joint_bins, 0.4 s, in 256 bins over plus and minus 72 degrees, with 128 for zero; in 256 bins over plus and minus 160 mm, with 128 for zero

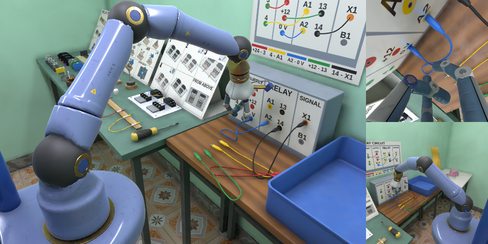R joints -28 44 -41 82 42 54 149, 659 39 104, 26 9 -96, -96 -10 -27, 29, tips 0 29 102, 17 10 146, -17 10 147. Torso joints 468. Base. Camera -34 -523 582, 53 68 -50, 78 -62 -2

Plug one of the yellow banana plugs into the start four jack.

146 123 145 130 127 137 72 52 128 128 128 128 128 128 128 128 128 128 128 128 128
